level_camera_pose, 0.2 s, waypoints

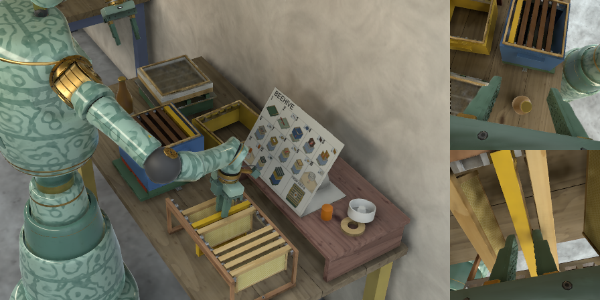R -8 1498 1534, -14 99 -9, 52 -1 -86, 21. L -335 1279 2150, 30 82 -49, -86 0 -51, 62. Base. Camera 1664, 0 64 77, 100 0 0
R498874633486599491552499414021 L416820787530582451414500449062 B500500500

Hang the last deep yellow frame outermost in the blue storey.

R498875633486599491552500414021 L417820787
